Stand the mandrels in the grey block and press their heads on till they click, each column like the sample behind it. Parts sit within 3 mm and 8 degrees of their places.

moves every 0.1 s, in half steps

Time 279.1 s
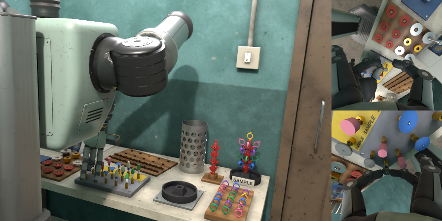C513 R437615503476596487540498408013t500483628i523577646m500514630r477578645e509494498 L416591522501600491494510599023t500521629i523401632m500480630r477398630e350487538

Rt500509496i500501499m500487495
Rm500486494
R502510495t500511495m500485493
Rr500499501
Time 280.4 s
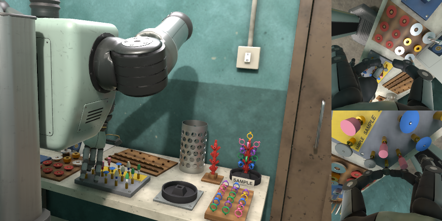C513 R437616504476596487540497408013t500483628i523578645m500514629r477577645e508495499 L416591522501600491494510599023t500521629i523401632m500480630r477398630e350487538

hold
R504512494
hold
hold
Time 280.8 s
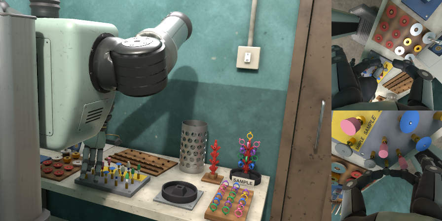C513 R437616504477596487540497408013t500483627i523578645m500514629r477577645e508495499 L416591522501600491494510599023t500521629i523401632m500480630r477398630e350487538

R504508494
R504502494t500507497m500488495
Rt500503499m500495499
Rt500500499m500499500
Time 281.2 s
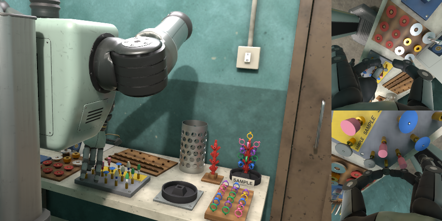C513 R437615503477596487540497408013t500483628i523578645m500514629r477577645e508494499 L416591522501600490494510599023t500521629i523401632m500480630r477398630e350487538

Rt500499500m500501500
Rt500499500
Rt500499500m500501500
Rt500497500m500502500
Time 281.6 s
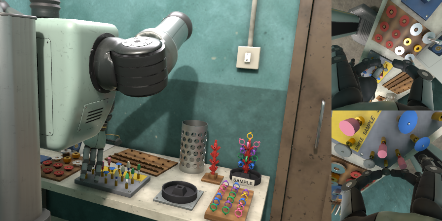C513 R437616503477596487540497408016t500482627i523578645m500515629r477577645e508495499 L416591522501600490494510599023t500521629i523401632m500480630r477398630e350487538

Rt500497500m500502500
Rt500497500m500502499
hold
Rt500500501i500508496m500501501r500508496
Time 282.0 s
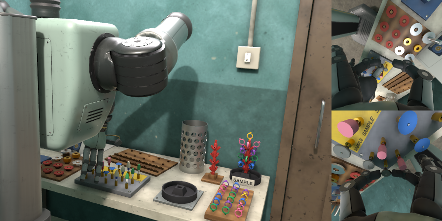C513 R438616503477596487540497408021t500478627i523578645m500518628r477577645e508495499 L416591522501600490494510599023t500521629i523401632m500480630r477398630e350487538

Ri500514492m500502501r500514492
Ri500514492r500514492
Rt500500501i500513491m500501501r500513491
Ri500510493m500501501r500511492
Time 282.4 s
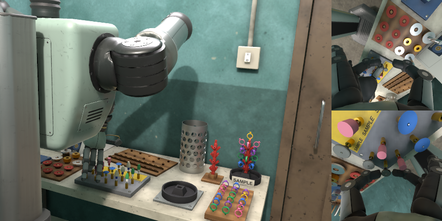C513 R438616503477596487540497408023t500479628i523594636m500519630r477593636e508495499 L416591522501600490494510599023t500521629i523401632m500480630r477398630e350487538

R501498497i500508494r500509493
R504492499
R507486502503500501500i500504497r500504497
R506488500i500503498r500503498
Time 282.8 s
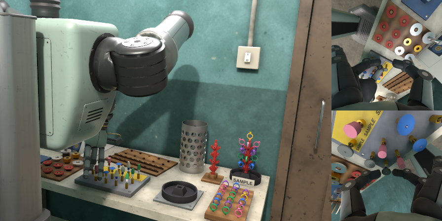C513 R438614504477597487540498408023t500478629i523601630m500520630r477601630e509494498 L416591522501600490494510599023t500521629i523401632m500480630r477398630e350487538

Ri500503498
hold
Rt500502500m500499500
Rt500505500m500495500
hold
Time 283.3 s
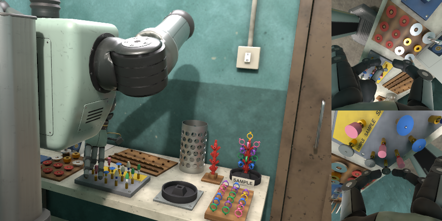C513 R438614503477596487540498408019t500481629i523603629m500517630r477602629e509493498 L416591522501600490494510599023t500521629i523401632m500480630r477398630e350487538

Rt500504500m500495500
Rt500503500m500495500
Rt500503500m500495500
Rt500500499m500498499
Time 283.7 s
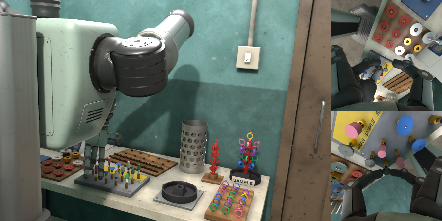C513 R438614503477596487540498408014t500483630i523603629m500514632r477602629e510493498 L416591522501600490494510599023t500521629i523401632m500480630r477398630e350487538

Rt500502497i500497502m500494496r500497502
Rt500505496i500494505m500491494r500494505
Ri500494505m500491494r500494505
Rt500507497i500494505m500490495r500494505
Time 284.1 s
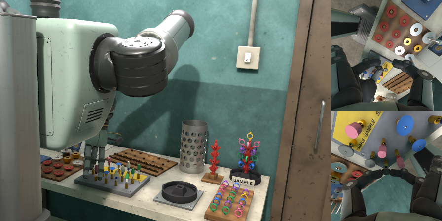C513 R438614503477596487540498408014t500482629i523597634m500514630r477597634e510493498 L416591522501600490494510599023t500521629i523401632m500480630r477398630e350487538

Ri500494505r500494505
Ri500493505r500493505
Rt500507496i500493505r500493505
hold
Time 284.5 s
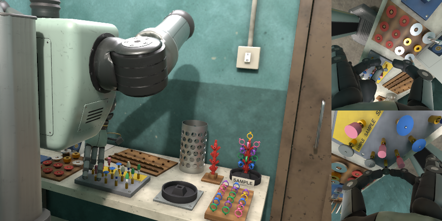C513 R438614503477596487540498408014t500482629i523590639m500514631r477590640e510493498 L416591522501600490494510599023t500521629i523401632m500480630r477398630e350487538

R501500497t500508495i500495503m500488493r500496503
R501506497t500510494i500497502m500484491r500498501
R502512499498500501500t500511494r500499500
R502516499i500498501r500501499
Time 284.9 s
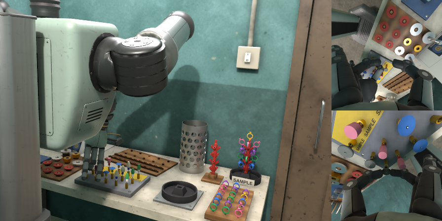C513 R438615504476596487540497408014t500483629i523587641m500514630r477584643e510494498 L416591522501600491494509599023t500521629i523401632m500480630r477398630e350487538

R503516497i500499500m500483491
R502512495
Ri500498501
Ri500496502
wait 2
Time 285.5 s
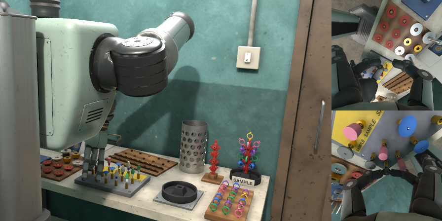C513 R438615504476596487540497408014t500483629i523582643m500514630r477584643e510495498 L416591522501600490494510599023t500521629i523401632m500480630r477398630e350487538

R501498497500500500500i500497501
hold
hold
R501502497i500498501
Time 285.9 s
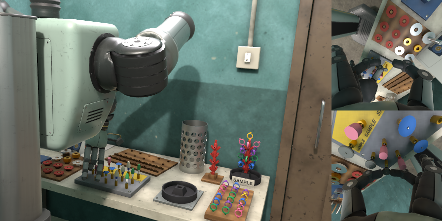C513 R438615504476596487540497408014t500483629i523579645m500514630r477584643e510494498 L416591522501600490494510599023t500521629i523401632m500480630r477398630e350487538

R501498497
hold
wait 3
Rt500506497m500491496r500502499
Rt500500499m500499500r500501500
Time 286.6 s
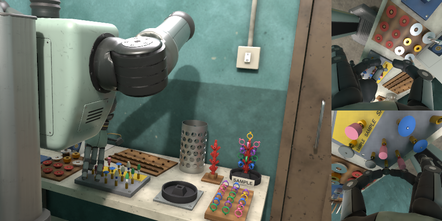C513 R438615504476596487540497408014t500483629i523578645m500514631r477584643e510494498 L416591522501600490494510599023t500521629i523401632m500480630r477398630e350487538

Rt500499500m500501500
hold
Rt500498500m500502500r500499500
Ri500502499m500503500r500501500
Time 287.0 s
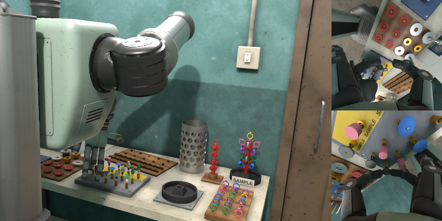C513 R438615504476596487540497408015t500482629i523578645m500515631r477584643e510494498 L416591522501600490494510599023t500521629i523401632m500480630r477398630e350487538

Rt500495500i500506497m500507500r500503498
Rt500496500i500514492m500505500r500511493
Rt500497500i500514492r500511492
Rt500499500i500513491r500510493
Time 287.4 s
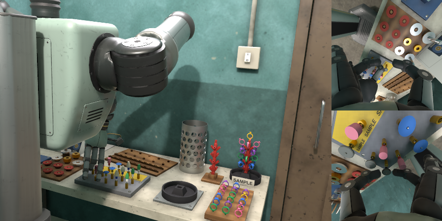C513 R438615504476596487540497408025t500478629i523589639m500520631r477593637e510494498 L416591522501600490494510599023t500521629i523401632m500480630r477398630e350487538

R499494498i500512492r500505496
R497484499i500509493r500505496
R498474501i500507495r500504497
R498466505r500504497
